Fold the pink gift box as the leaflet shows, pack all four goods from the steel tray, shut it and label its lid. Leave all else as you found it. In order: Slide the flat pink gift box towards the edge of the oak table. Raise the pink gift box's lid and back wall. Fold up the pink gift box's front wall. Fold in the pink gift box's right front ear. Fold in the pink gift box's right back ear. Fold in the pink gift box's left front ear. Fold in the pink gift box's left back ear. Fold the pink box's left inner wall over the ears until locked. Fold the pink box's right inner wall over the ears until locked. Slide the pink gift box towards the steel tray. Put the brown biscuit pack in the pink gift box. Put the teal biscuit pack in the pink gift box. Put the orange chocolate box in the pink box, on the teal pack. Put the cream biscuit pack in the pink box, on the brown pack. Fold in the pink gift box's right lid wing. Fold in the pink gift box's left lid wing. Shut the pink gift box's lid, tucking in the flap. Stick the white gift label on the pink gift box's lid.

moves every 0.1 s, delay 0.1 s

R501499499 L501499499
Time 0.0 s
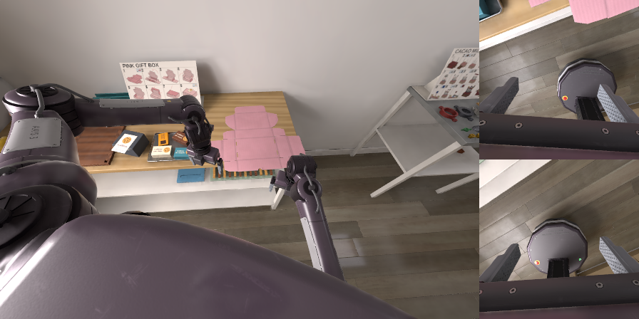C556 R547667319500600500594500465110e556624229 L467657344500600500594500466110e406559315 E521556

B502499502
L500499498 B508497508
R500500499 B516493515
B523490522
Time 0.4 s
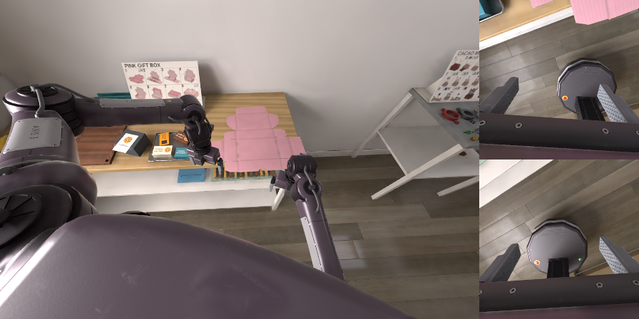C556 R547666319500600500594500465110e557624231 L467657345500600500594500466110e407559316 E521556

B530487529
B536485535
B542483539
B545482543
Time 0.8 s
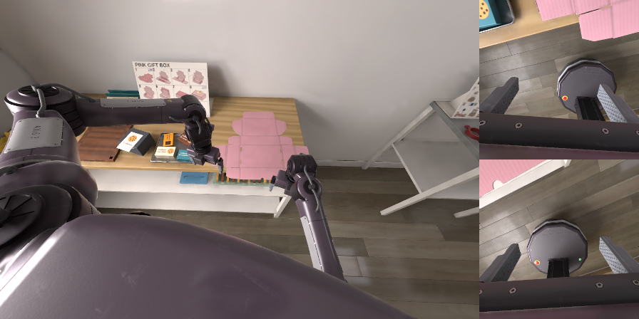C556 R547667319500600500594500465110e556624230 L467657345500600500594500466110e406559316 E521556

B548481546
R500499498 B550480547
B550480547
B548481546
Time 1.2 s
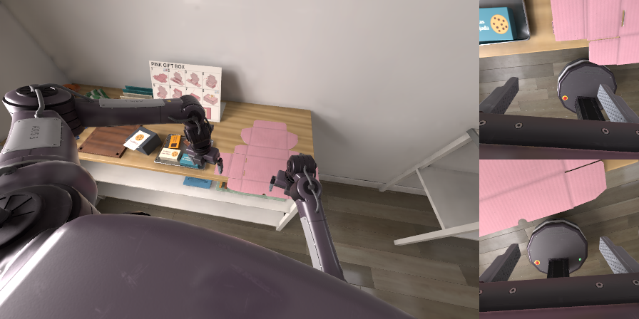C556 R547667319500600500594500465110e556624229 L467657344500600500594500466110e405559315 E521556

B546482544
B543483541
B538484537
B532486531
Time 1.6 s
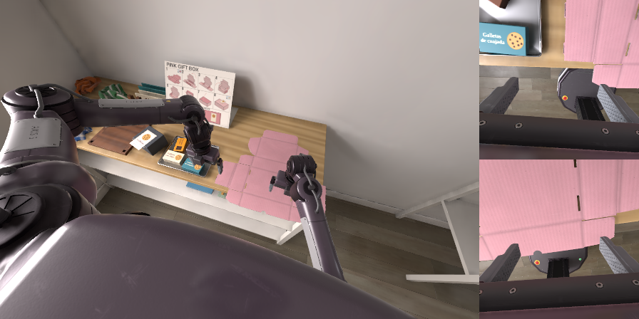C556 R546667318500600500594500465110e555624228 L466657344500600500594500466110e405559314 E521556

B525489525
B518492518
B511495510
hold
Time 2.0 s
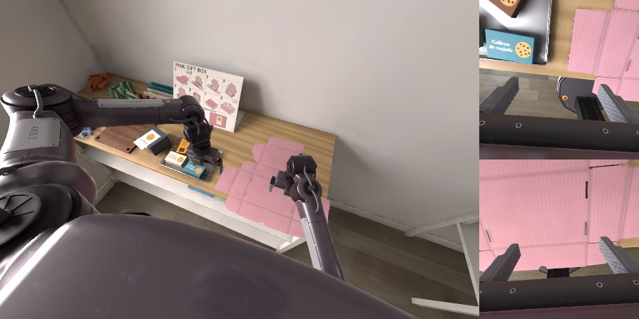C556 R546667318500600500594500465110e555624228 L466657343500600500594500466110e404559314 E521556

hold
B500500500
E491499
E475497
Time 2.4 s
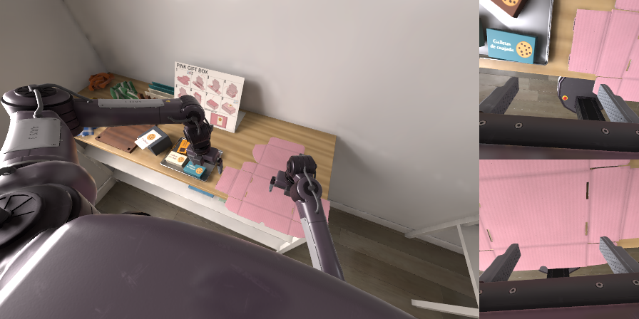C556 R546666319500600500594500466110e556624230 L466657344500600500594500466110e405559315 E520556

E463495
E467495
hold
hold
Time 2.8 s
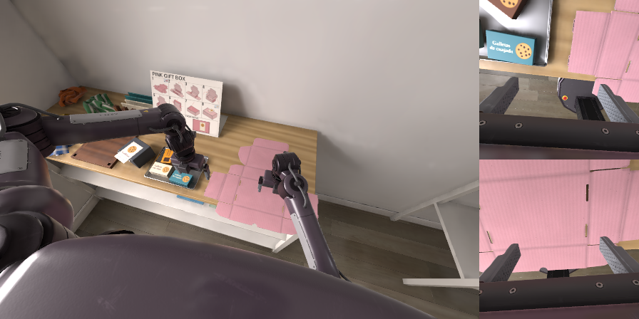C555 R534667324500600500598500479110e556624236 L451657338500600500598500479110e395560300 E513555

hold
hold
hold
hold
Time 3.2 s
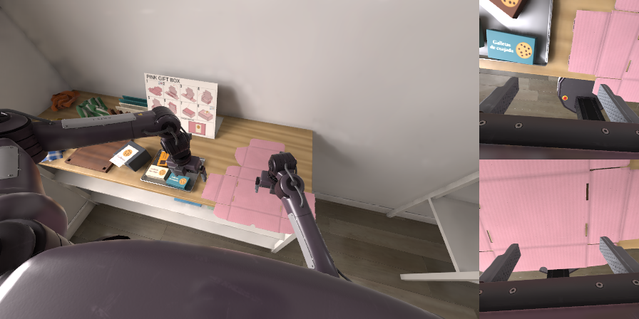C555 R533667324500600500598500480110e556624237 L450657337500600500598500480110e394560299 E512555

hold
R500498500
R500496505503498499500
R499493514507495497500
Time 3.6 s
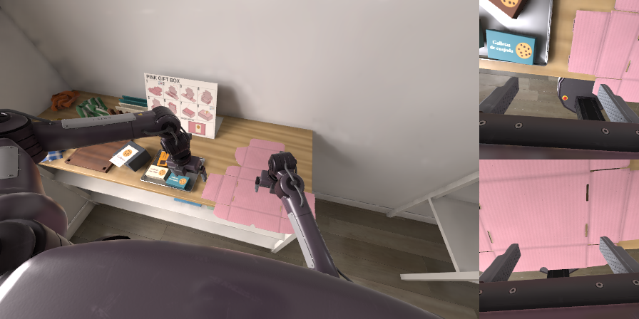C555 R533666325501600501598500481110e556624238 L450657337500600500598500480110e394560299 E512555

R498489523511492496500
R496485531514490495500
R492480537517487494500
R488475541520483493500
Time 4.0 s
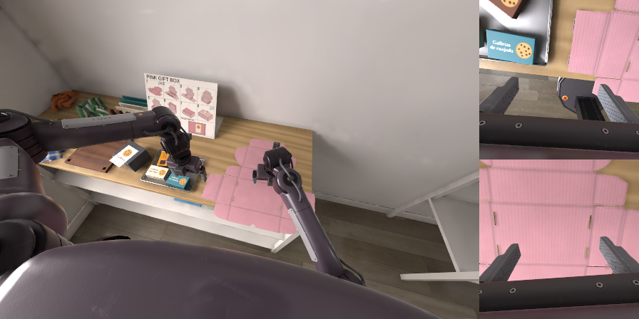C555 R530660339507597522600494496110e562623244 L450657337500600500598500480110e394560299 E512555

R484472543522480492500
R479470542524477492500
R475470539524474491500e529483529
R472472533522472491500e531478531
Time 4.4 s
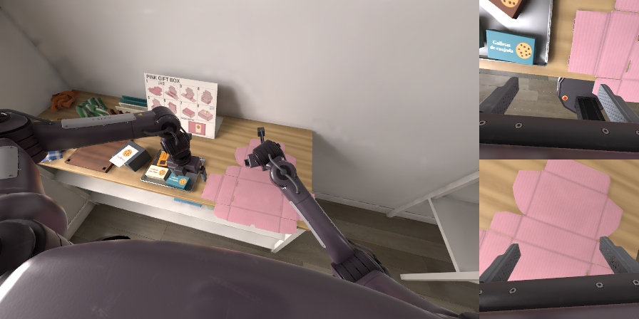C555 R521647358505582556594477525110e573617256 L450657337500600500598500480110e394560299 E512555

R472477525519470491500e530475529
R473483516516470491500e529472528
R477491507512471490500e528468527
R485499500507472489500e526465526
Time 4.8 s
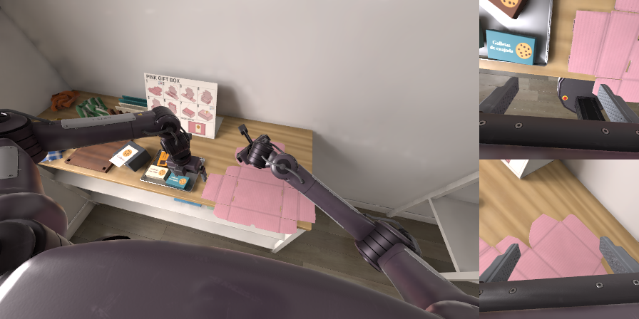C555 R509640366486567573571455555110e586604268 L450657337500600500598500480110e394560299 E512555

R496507495503474489500e524462523
R509514491499476488500e523460520
R523519488495479487500e522459517
R537521486491483487500e521458514
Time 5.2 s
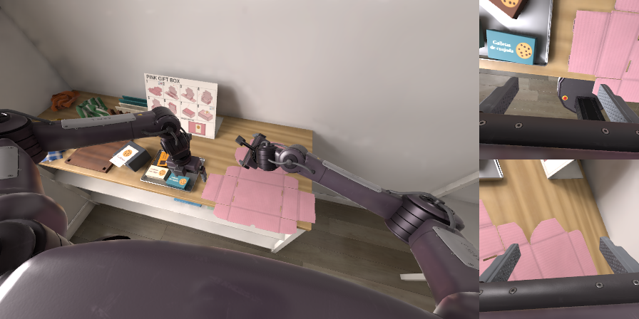C555 R512646363474571565537445575110e597587277 L450658337500600500598500480110e394560299 E512555

R549520485488488487500e519459510
R559518483487492487500e518459506
R564515482486495488500e516461503
R567509481486498489500e514464500
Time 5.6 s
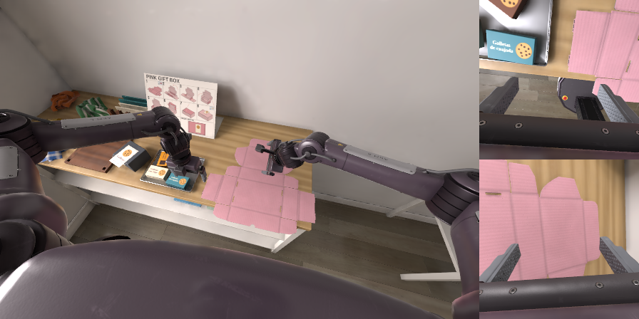C555 R536654357481586548516455588110e606569279 L450657337500600500598500480110e394560299 E512555

R567504480486501490500e512467498
R565500479486504491500e510469497
R560497479487505492500e507474497
R552495480489506494500e506479496
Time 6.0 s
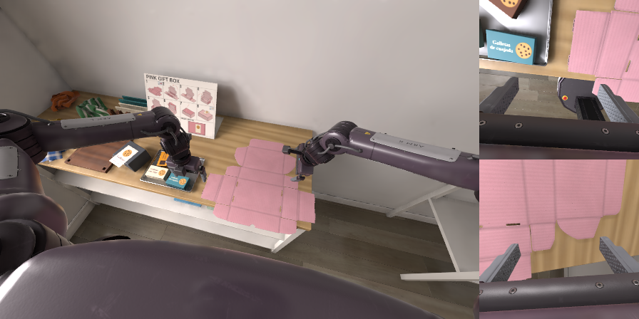C555 R564655348495595530515471595110e611556276 L450658337500600500598500480110e394560299 E512555

R543494482491506495500e505481497
R535494484493505496500e503486498
R525494487494504497500e500491500
R516496491496503498500e499494501
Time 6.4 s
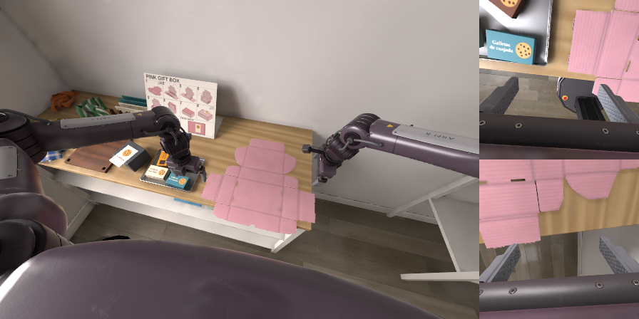C555 R580653342503598518521481596110e614549274 L450657337500600500598500480110e393560299 E512555

R508498495
hold
hold
hold
hold
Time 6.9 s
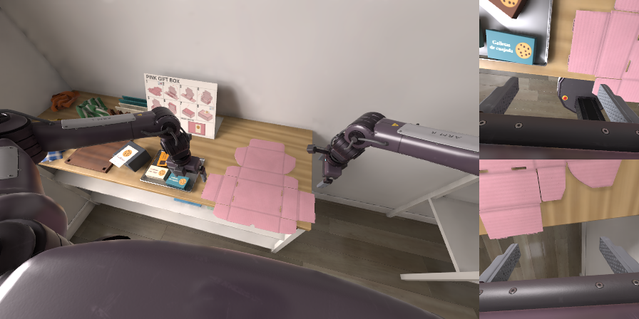C555 R582653341504598517522483596110e614548273 L450658337500600500598500480110e394560299 E512555

hold
R500499498
hold
R500499498
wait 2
R500499499500500500460 L505498504501508501490
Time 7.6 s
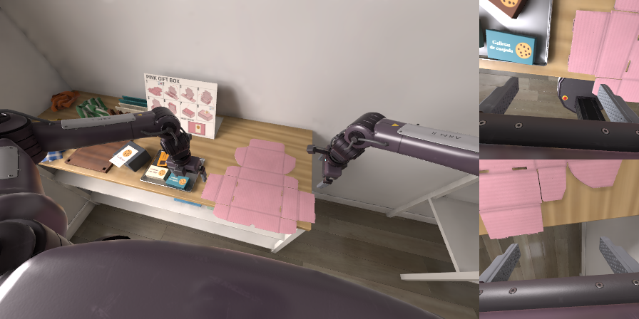C555 R582653341504598517522483596110e614548273 L450658337500600500598500480110e394560299 E512555

R500499499500501500460 L510497508502516501480
R500499499500501500460 L512497510502519501500
R501500499 L512497510502519501476
L512497510502519501500
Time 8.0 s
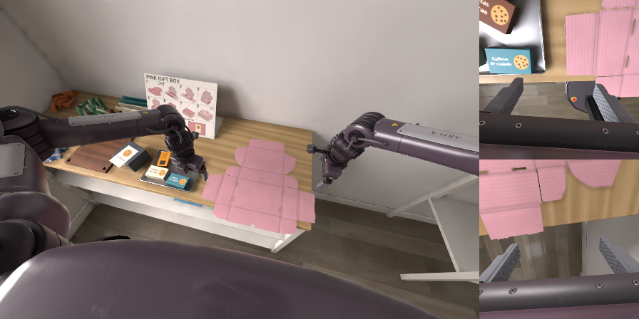C555 R582652341504598517523483596109e614548273 L454657341499600502591502458083e398560303 E512555

R500499498500500500460 L511497510502519502490
R499499498500500500460 L511497510502518502500
R500499499500500500460 L512497510503518501491
R500499499500500500460 L512497510503519501500
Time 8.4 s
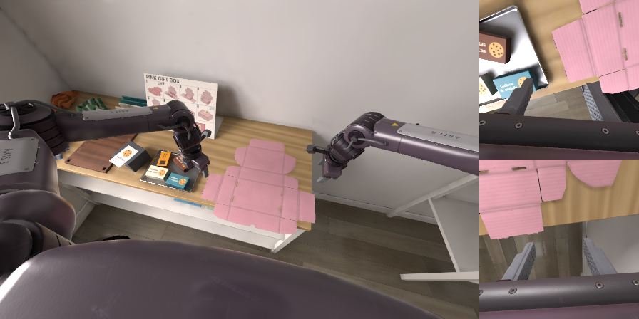C555 R582653341504599517523483596051e614548274 L459656346498600505575505434063e402559307 E512555

R500499499500500500460 L512497510502519501490
R500499499500500500471 L512497510502518501500e514495510
L512497510502518501490
L512497510502519501500
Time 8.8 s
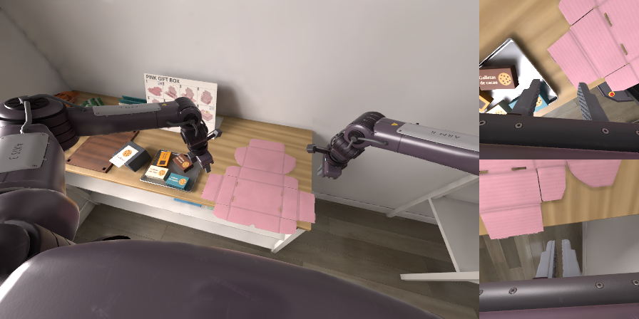C555 R582652341504599517523483596000e614548274 L464655351498600509553509416044e407557310 E512555

L511497509502519501490
L511497510502518501500
L512497510502518501490
L512497510503519501500
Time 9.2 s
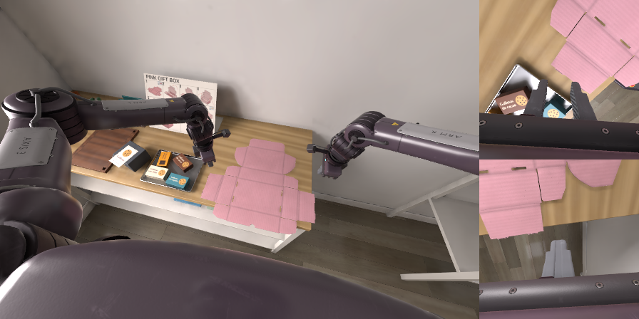C555 R582652341504599517523483596000e614548273 L469654356500599512527512404024e411557313 E512555

L512497510503519501490
L512497510502518501500
L512497510502518501489
L511497510502519502500e513494506
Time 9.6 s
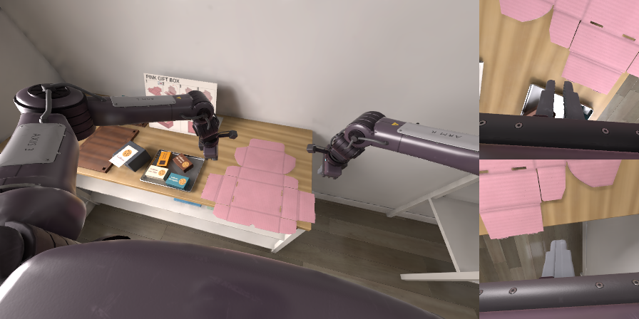C555 R582652341504599517523483596000e614548273 L475653361502599515498515401004e415555315 E512555

L511497509502518501500e513495506
L507498505501510501500e510499504
L502498500501503500500e505500502
L499499498
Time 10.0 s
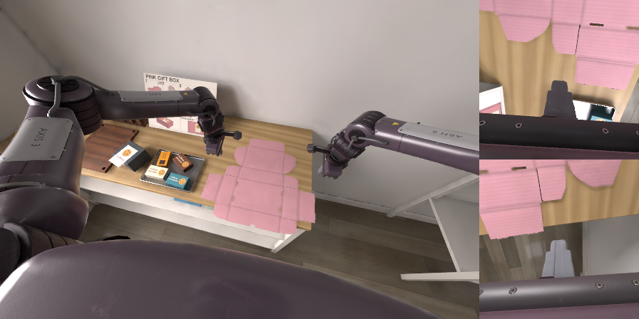C555 R582652341504599517523483596000e614548273 L479652364503599517478517404000e418554316 E512555

R499500498
hold
hold
hold
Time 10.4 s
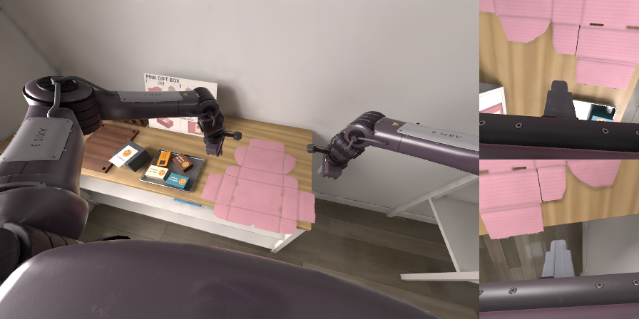C555 R582652341504599517523483596000e614548273 L478652364504598517478518404000e418554316 E512555

L500499498
hold
L499499498
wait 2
R499501499 L500501499
R500507499e497508503 L500507499e504509502
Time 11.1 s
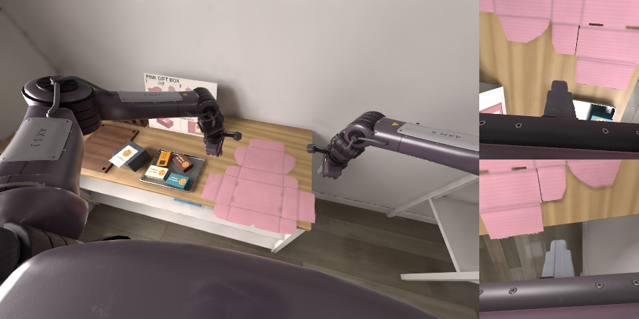C555 R582652341504599517523483596000e614548274 L478652364504598517478518404000e418554316 E512555

R500516499e497517503 L499516499e503518501
R500522498e498523503 L499522498e503524502
R499525499e497525503 L500525499e504526501
R499522499e497522503 L500522499e504522502
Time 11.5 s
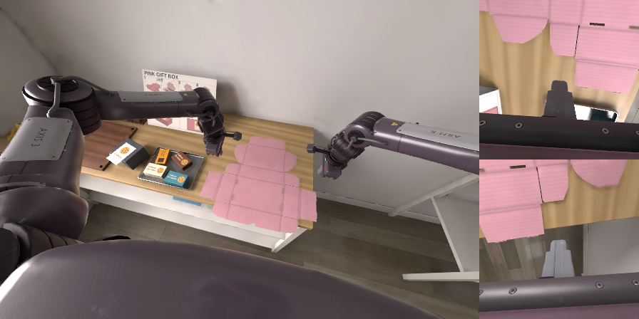C555 R582653341504599516523483596000e614549274 L478653364504598517478517404000e418555316 E512555

R500520499e497521503 L499520499e503521501
R500519498e498522502 L499519498e503521501
R500517498e498519502 L499517498e503518502
R500510499e499515502 L500510499e503515502
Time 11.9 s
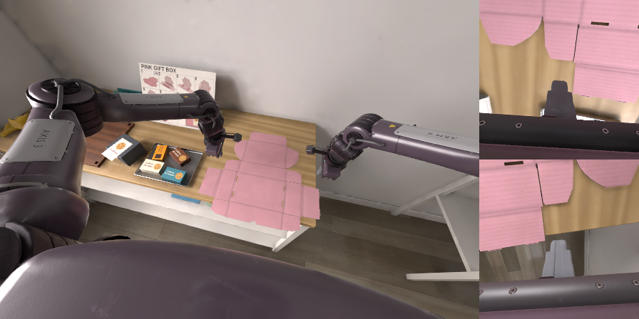C555 R582654341504599516523483596000e614550274 L478654364504598517478517404000e418556316 E512555

hold
hold
hold
hold
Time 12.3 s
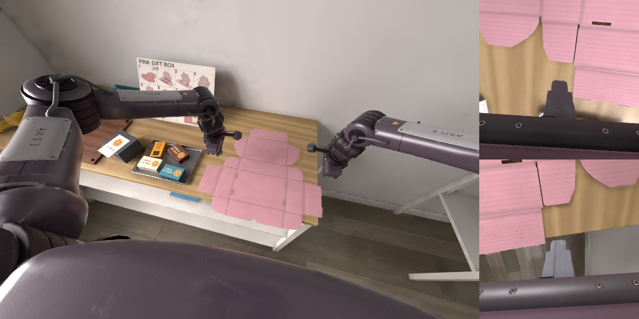C555 R582652341504599517523483596000e614547274 L478652364504598517478518404000e418553316 E512555

hold
R498520501500499500500 L497520500
R495539502500498500500 L494539500500499500500
R496540501 L494540500
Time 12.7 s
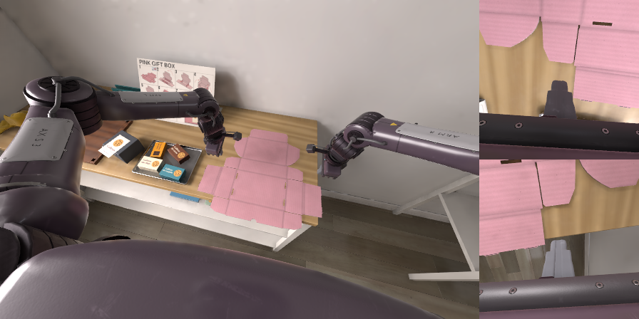C555 R581658342504599516522483596000e612552277 L478658364504599517478517404000e419558317 E512555

R497529500 L496530500
R498519498 L498520498
R499513497 L499513497
R499511497 L499510497
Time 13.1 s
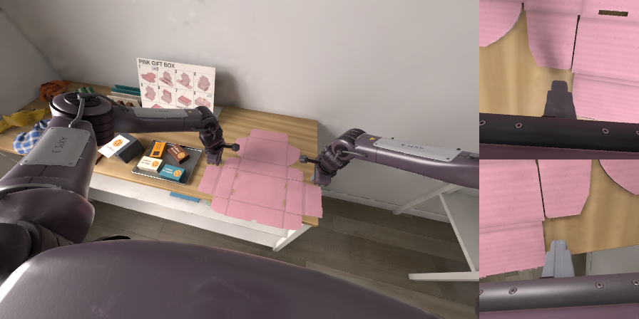C555 R580670341504599516521483596000e609558278 L476670364504599517479517404000e421563316 E512555

R500510497 L499510498
R500506498
hold
hold
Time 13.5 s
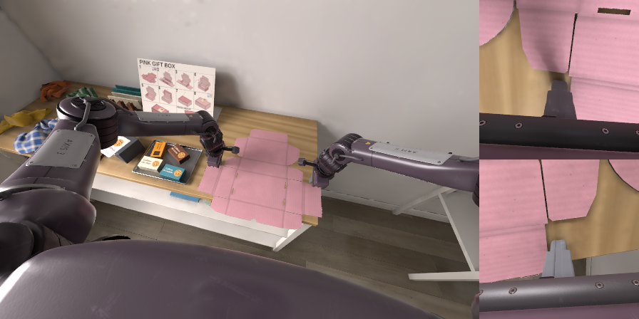C555 R580673342504598517521482596000e609560279 L476673365504598518479518404000e422564317 E512555

R500502492e501498499 L499502492
R500500484500500500500e505496496 L499500485
R501499474 L502500477
R504499469 L504500472499501500500
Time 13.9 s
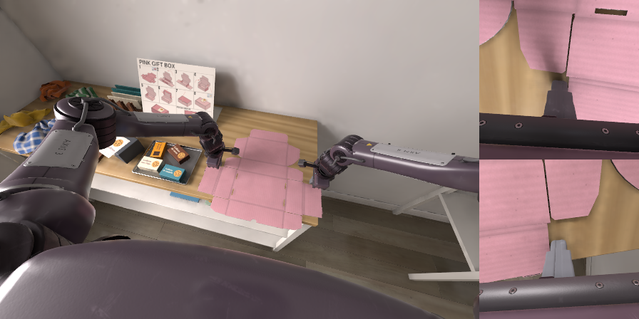C555 R580672338504598517521482596000e612557275 L476672361504598518479518404000e419564314 E512555

R506499470500501500500 L506500471e500499500
R505499475 L505500476
R502500482 L502500483500501500500
R498500487 L498500488
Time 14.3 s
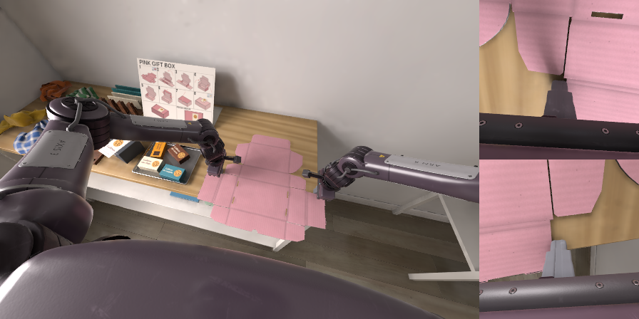C555 R582673327504598517522482596000e617557270 L478673352504598517478518404000e417564315 E512555

R497500493 L498500493
hold
hold
R501477503 L500483500
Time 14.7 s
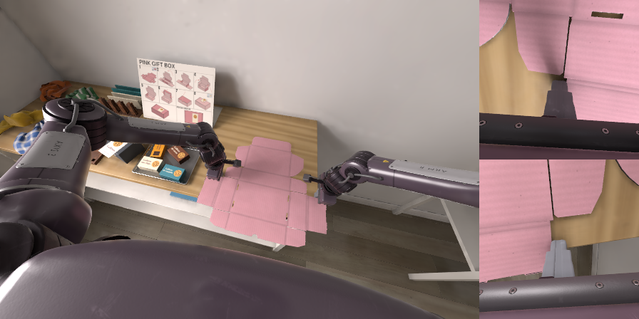C555 R581673324504598517522482596000e618557268 L478673349504598517477518404000e416564314 E512555

R501456507500500500510 L501469501500499500510
R501456507503498500507 L503472497501495497500
R501468506506495500508e507486489 L505486489502491494516
R501482507510492500500e509493486 L507493485503489493500
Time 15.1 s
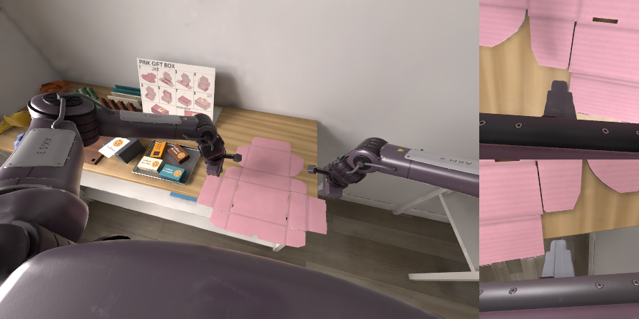C555 R582658327503598520520479596000e621549263 L479663348506598518483519403000e412560313 E512555

R501492508514489500510e511499481 L507496483503488492522
R501496507515488501500 L507498483503488492500
R500497506515488501510 L507498482503488492508
R500496506515488500500 L508497483503488492500
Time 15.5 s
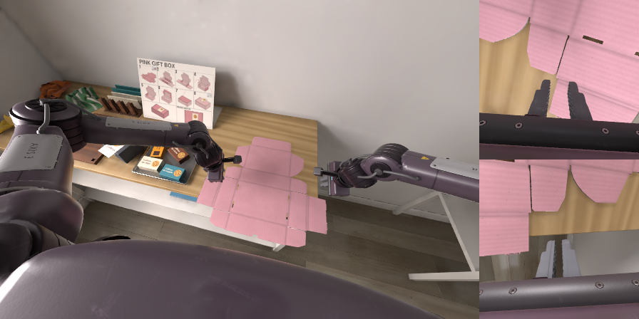C555 R582653331497592540505460592014e627550253 L483661341513596525503525403031e406562309 E512555

R500496506515489500503e509512474 L507497483503488492507e493504494
R499496507515489501500 L506497483503488492500e493503494
R499496506515488501503 L506498482503489492508
R499495506515488501500e504509481 L506498482503488492500
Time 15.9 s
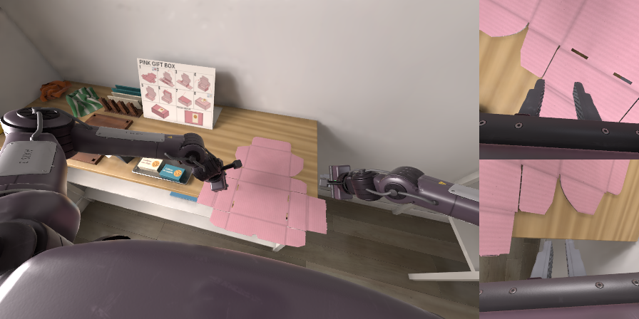C555 R582653335488581558490441580020e630554243 L486661334520593532524527407046e402565306 E512555

R499495505515488501504e503510483 L506497482503488492508
R499495505516488500500e502508487 L506497483503488492500
R499495505516488500503 L506497483503488492507
R499495505515488501500 L506498483503489492500
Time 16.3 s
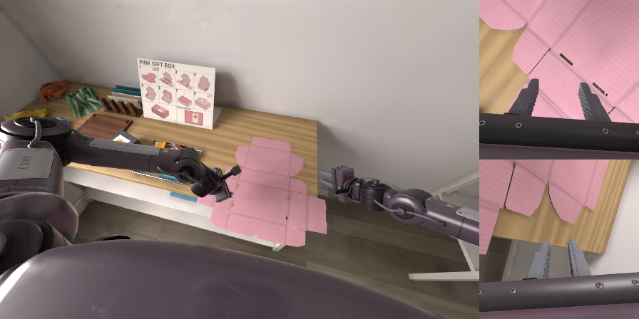C555 R582651337476566571477425561027e631558237 L489660327524588541544527415061e400568303 E512555

R498495505515488501503e499510499 L506498483503489492508
R498494504515489501500e499510499 L508499484503488492500
R498494503515489501503 L510500484503488492506
R498494504515488501500 L512501483504488492500
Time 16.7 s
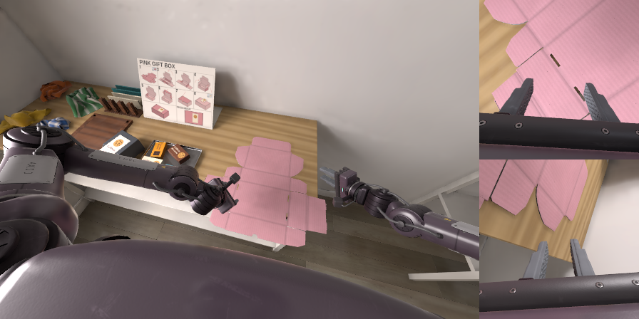C555 R582649340462548579469413538033e631562236 L493659320526583549562525426076e400573302 E512555

R498495504515488500504 L513503484504488492507
R499495503515488500500 L515505485503488492500
R498495503514488501503 L517506486503488492507
R498495503514489501500 L517506486503488492500
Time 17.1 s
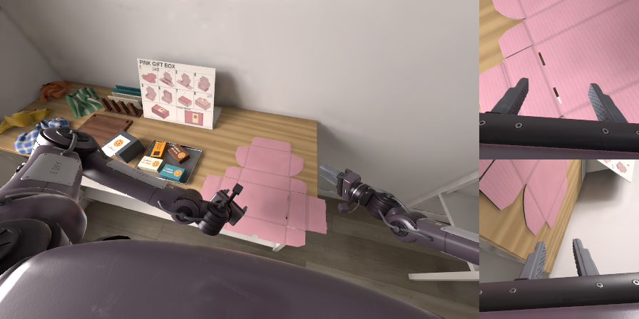C555 R582647342446530579465407511040e629567241 L499661313525578558577520440089e413576309 E512555

R499494503515489501503 L517506486504489492507
R499494502515488501500 L517506485504489491500
R498494502515488501504 L517506485503488491506
R498495501515489500500 L517506485503488492500
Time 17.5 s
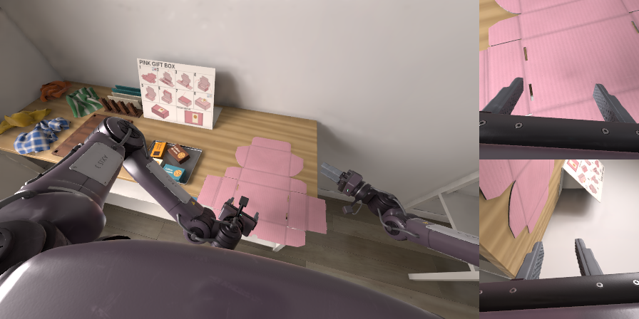C555 R581644343432512572467407484047e624575246 L507664307524571566589512456103e437578316 E512555

R497494501515489500503 L516507484503488492507
R497493502515488501500 L516507484503488492500
R498495501514489501500 L515506486503489493500
R499499499508494500500 L509503491501493496500
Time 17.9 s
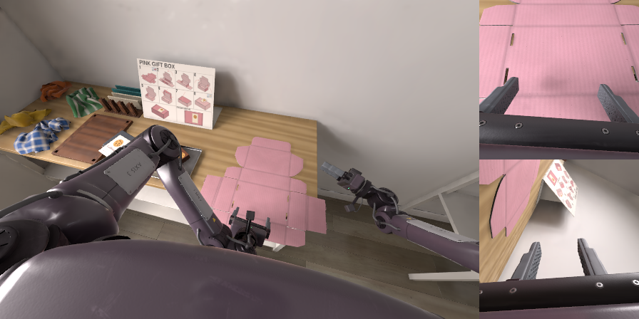C555 R581642344420495560473413458050e614590252 L515667301519565573596502473110e454585313 E512555

hold
R498497499
hold
hold
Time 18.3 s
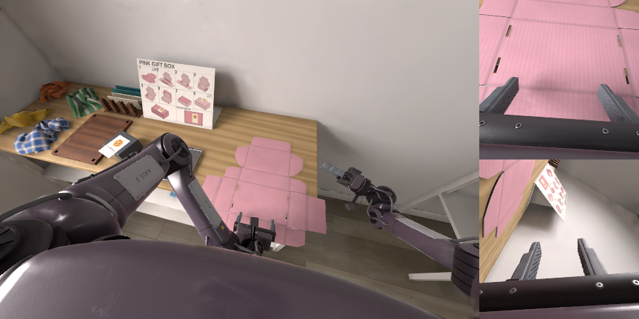C555 R581642344418493557475415453050e613592252 L516668300517565574597500477110e455587313 E512555

hold
hold
R498498500
hold
hold
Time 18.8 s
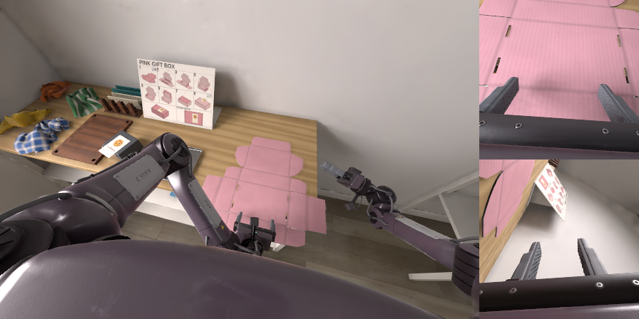C555 R581642344418493557475415453050e613592252 L516668300517565574597501477110e455587312 E512555

hold
L498505499
L498509500
L498510500
L498509500
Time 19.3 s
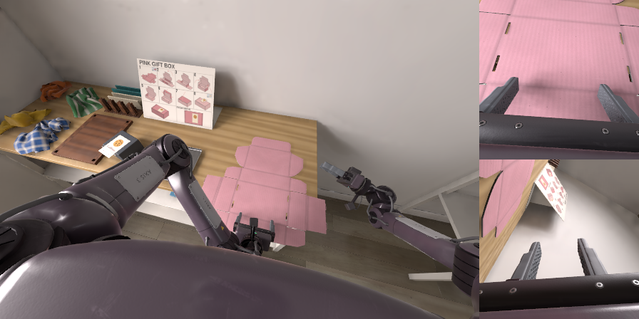C555 R581642344418493557475415453050e613592252 L516670300517565574597501477110e455588312 E512555

L499509500
L499509500
L499509501
L499509502
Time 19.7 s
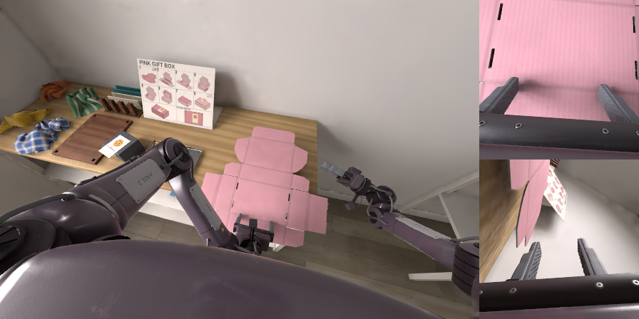C555 R581642344418493557475415453050e613592252 L516674301517565574597500477110e455590310 E512555

L500508503
L500506503
L499503501
L499501500
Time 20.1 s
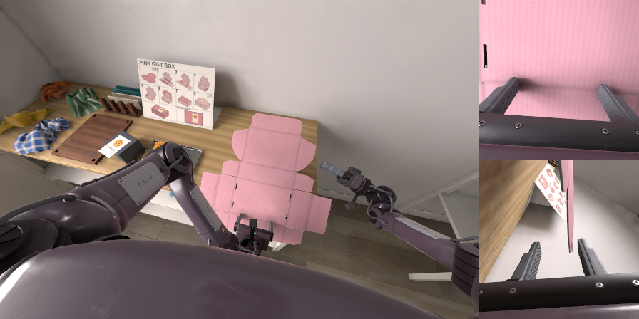C555 R581642344418493557475415453050e613592252 L516678302517565574597500477110e454592310 E512555

hold
L499500500
R496498499501499500492
R486495497503494499500
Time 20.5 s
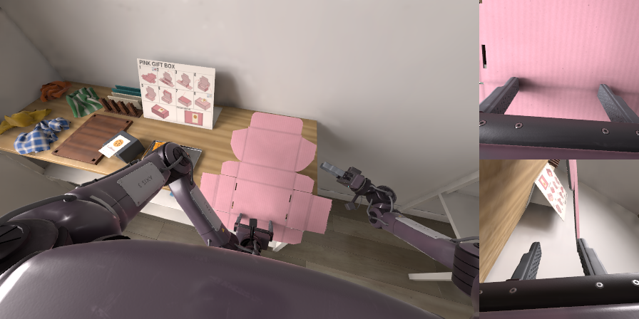C555 R581642344418493557475415453050e613592252 L516678302517565574597500477110e454592310 E512555

R475492495505490498490
R469492499504489498500
R467495502503491498500
R465496505502492499500
